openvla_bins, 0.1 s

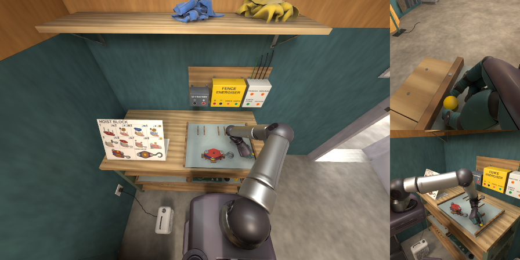R 406 172 924, 68 42 61, 9 77 -63, 8, tips 15 29 124, 16 61 125, 6 44 70, -10 40 62, -21 39 56. Base. Camera 866, 0 -63 -78

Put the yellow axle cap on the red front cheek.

113 121 118 128 117 114 0 128 128 128 128 128 128 128 128 127 128 128 127 128 128 128 128 128 128
